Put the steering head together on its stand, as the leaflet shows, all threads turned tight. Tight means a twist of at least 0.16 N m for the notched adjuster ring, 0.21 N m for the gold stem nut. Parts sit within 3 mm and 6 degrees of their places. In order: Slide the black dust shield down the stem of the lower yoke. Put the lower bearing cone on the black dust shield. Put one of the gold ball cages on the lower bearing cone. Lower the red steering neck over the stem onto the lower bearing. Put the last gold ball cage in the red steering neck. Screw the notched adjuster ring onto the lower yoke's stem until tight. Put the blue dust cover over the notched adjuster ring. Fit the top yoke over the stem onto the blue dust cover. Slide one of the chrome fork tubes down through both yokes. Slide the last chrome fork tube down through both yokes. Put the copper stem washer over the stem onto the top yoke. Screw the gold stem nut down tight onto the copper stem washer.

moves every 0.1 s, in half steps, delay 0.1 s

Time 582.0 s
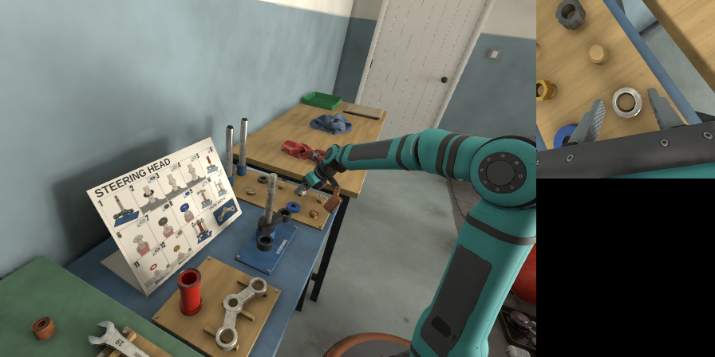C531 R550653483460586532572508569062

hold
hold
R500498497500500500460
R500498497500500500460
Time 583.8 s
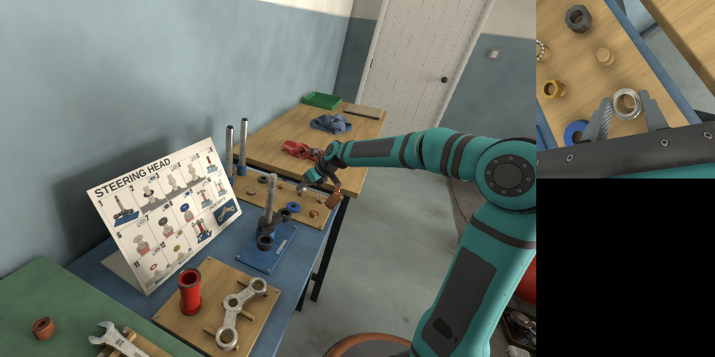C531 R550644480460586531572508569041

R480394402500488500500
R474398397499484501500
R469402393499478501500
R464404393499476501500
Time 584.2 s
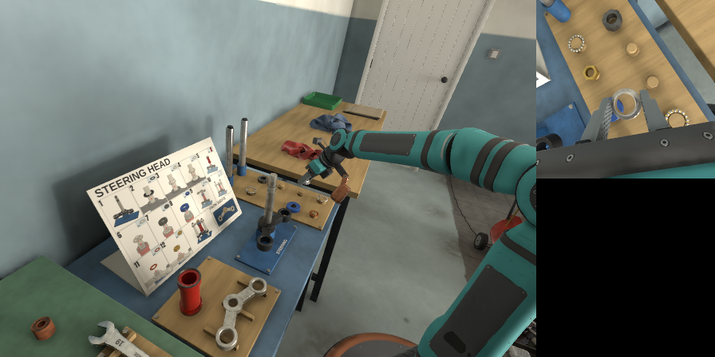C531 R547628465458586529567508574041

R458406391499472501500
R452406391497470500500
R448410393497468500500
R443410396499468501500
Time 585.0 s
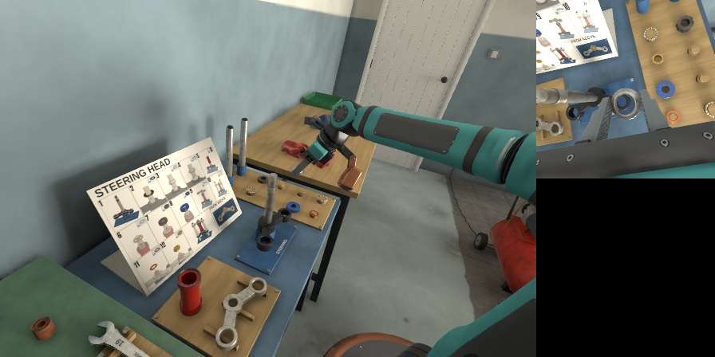C531 R531600432451586514542509590041

R414434407499484501500
R414450416499486501500
R428474436
R449498458499494501500
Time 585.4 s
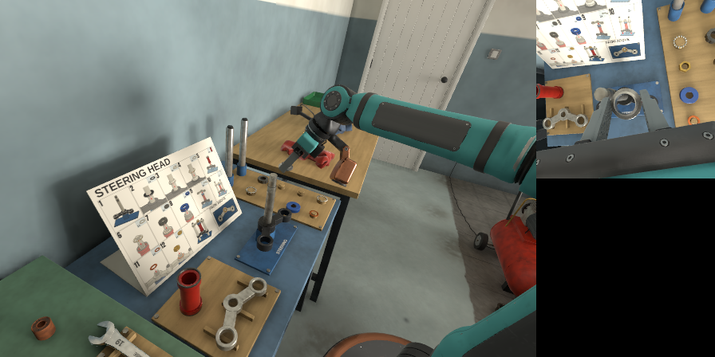C531 R520591420450586510535509593041

hold
R488506489
hold
hold
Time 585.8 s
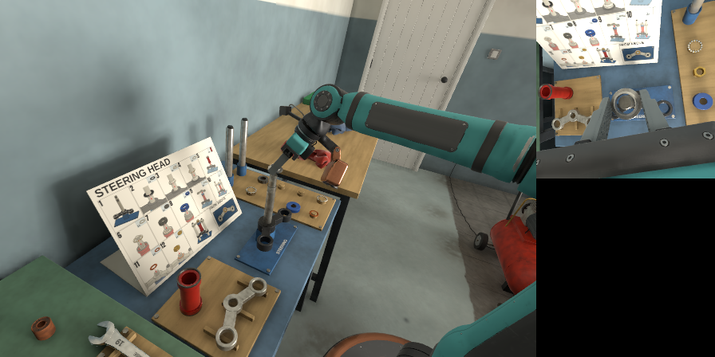C531 R513591415450586508532510594041

hold
hold
R501510496
R500524494
R500542494
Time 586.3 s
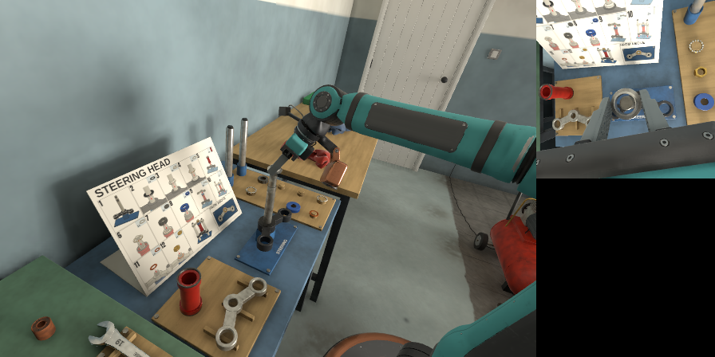C531 R513592414450586508532510594041

R500554497
R501552499
R501544499
R501532499
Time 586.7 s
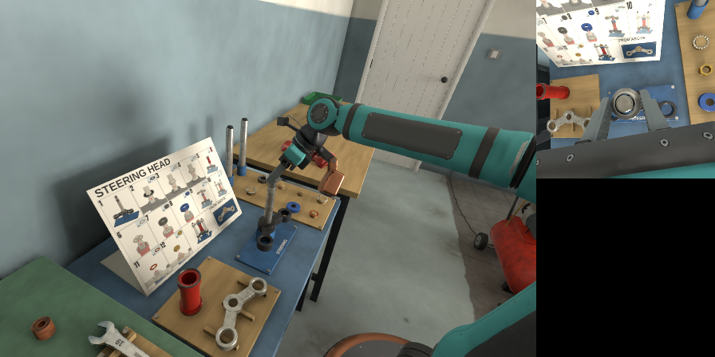C531 R513600414450586508532510594041

R501526499
R501520499
R501516499
hold
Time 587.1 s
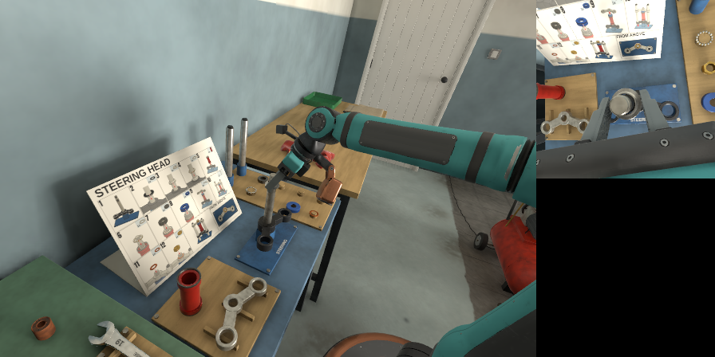C531 R513605414450586508532510594041

hold
hold
hold
R501508499
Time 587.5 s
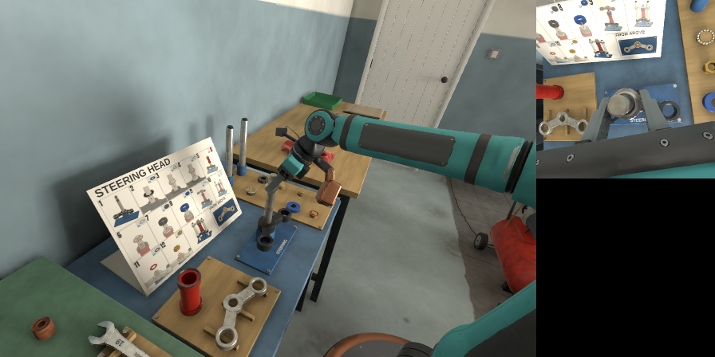C531 R513606414450586508532510594041

R501522499
R501548499
R501568499
R501584499
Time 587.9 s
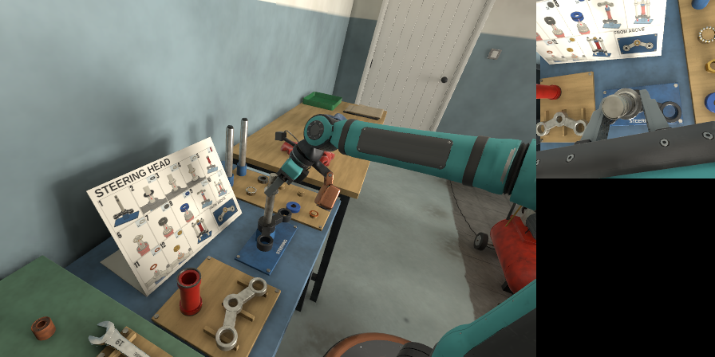C531 R512612414450586508532510594041

R503592500
R503594500
R503590500
R501572499
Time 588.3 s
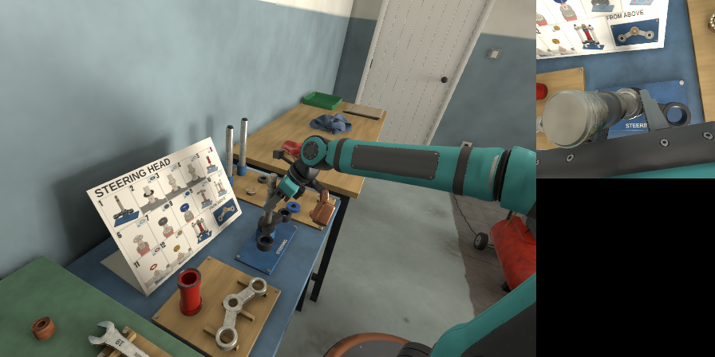C531 R512625414449586508532510594041

R501554499
R501536499
R501524499
R503514500
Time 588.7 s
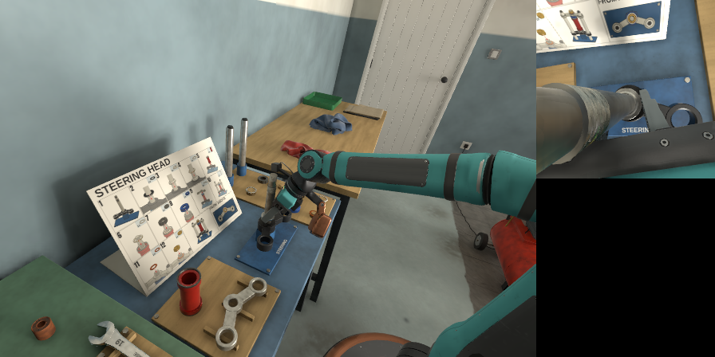C531 R512634414450586508532510594041

hold
hold
hold
hold
R501498499500498500517
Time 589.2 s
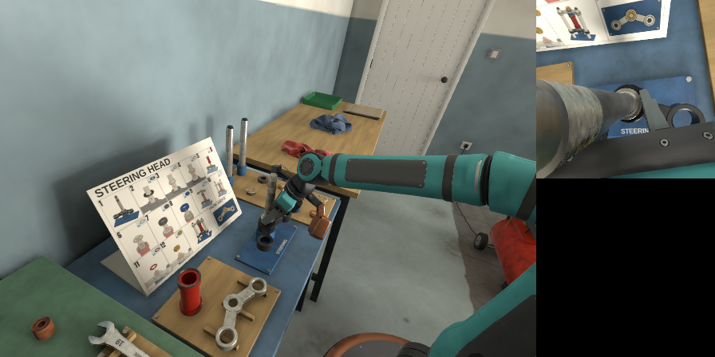C531 R513635414450586508532510594041

hold
hold
R501498499500500500500
hold
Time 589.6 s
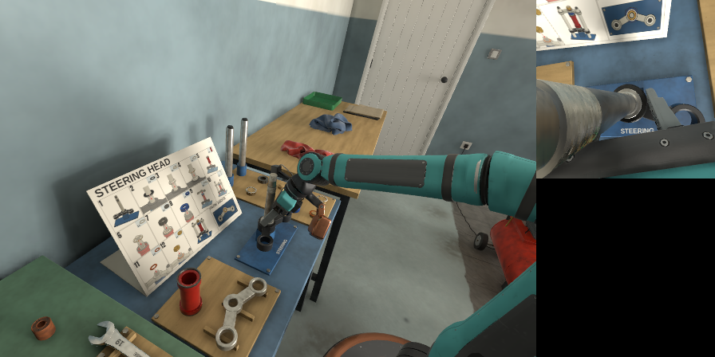C531 R513635414450586508532510594058

hold
R512492495
R528484493
R551474497
R569470510500502500500
R580472542500506500500
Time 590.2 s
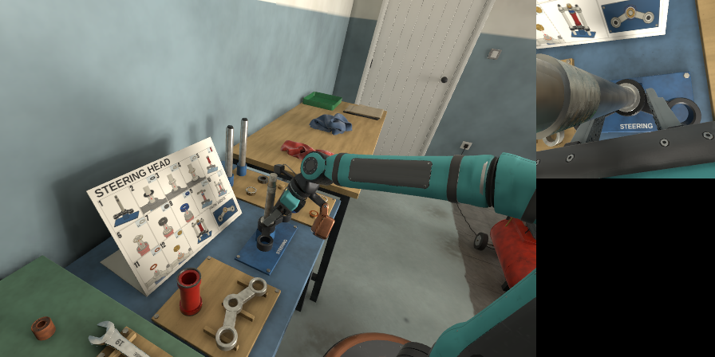C531 R516634413450586507532510594058

R584478574500512500508
R584486598500518500500
R583492611500524500500
R585498615500530500500
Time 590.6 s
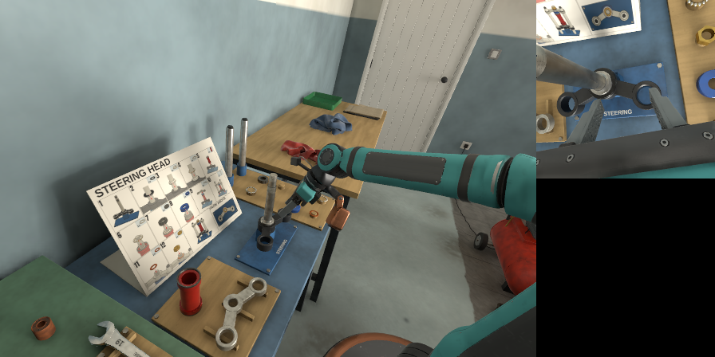C531 R530630425450586510537511592066

R586502617501534499500
R589506614501540499500
R592508611501542499500
R597512608501544499500
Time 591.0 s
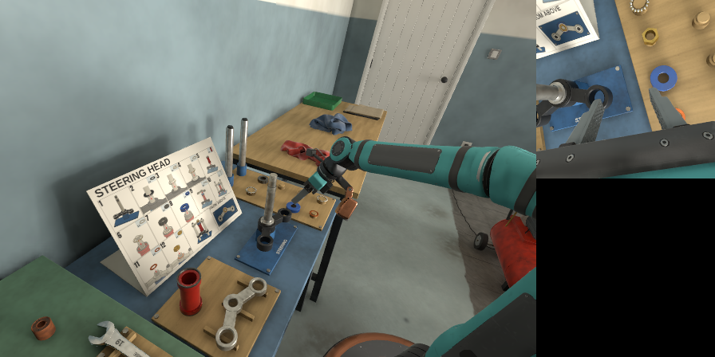C531 R541630441452586518551511585066

R600514605500542500500
R605518599501538501500
R606524594501532499500
R606534586501526499500
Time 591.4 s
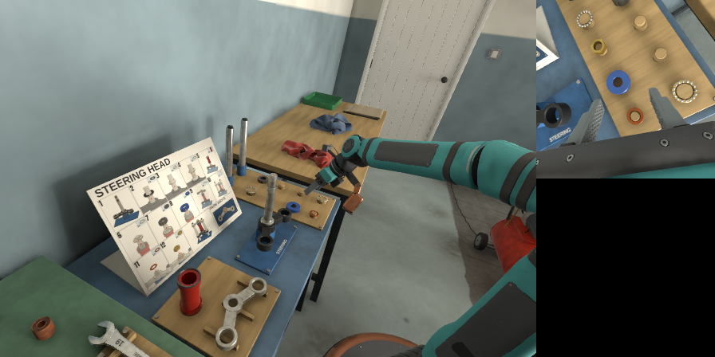C531 R556633457457586528568511572066

R597542575501520499500
R574548555501514499500
R546544535501510499500
R524530518
